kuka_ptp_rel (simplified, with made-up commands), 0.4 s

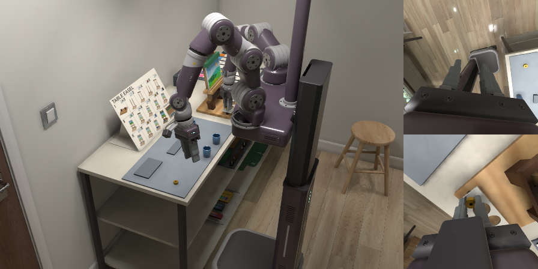R joints 40 68 29 64 1 18 -102, 381 -456 865, 1 0 -100, 87 -49 0, 20. L joints 47 7 25 124 -27 33 -142, 192 410 1160, -25 9 -96, 84 -47 -27, 40. Torso joints 911. Base. Camera -362 1557 2112, 34 -76 -56, -91 -41 0

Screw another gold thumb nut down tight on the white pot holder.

R: PTP_REL {A1 -0.13, A2 -0.64, A3 0.22, A4 0.49, A5 -0.02, A6 -0.08, A7 0.15}
R: GRIP(0.4)
